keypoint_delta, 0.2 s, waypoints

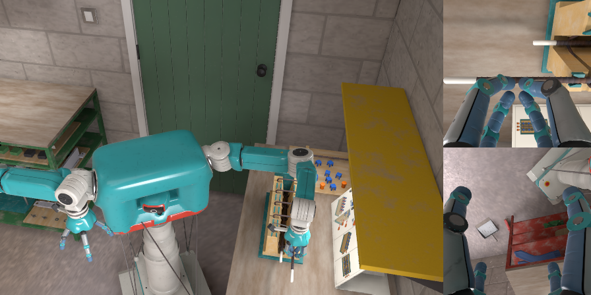R -402 998 790, 0 100 0, 93 0 36, 126, tips 0 -73 123, 72 0 123, 0 72 123, -72 0 123. L 263 1132 852, 0 100 1, -57 -1 82, 12, tips 0 12 123, 13 0 124, 0 -13 123, -12 0 124. Base. Camera 1287, 1 62 78, 100 -1 0

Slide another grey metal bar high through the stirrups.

R500500500 L490502449507499493497499508t500495500i494500500m500505500r506500500 B500500500
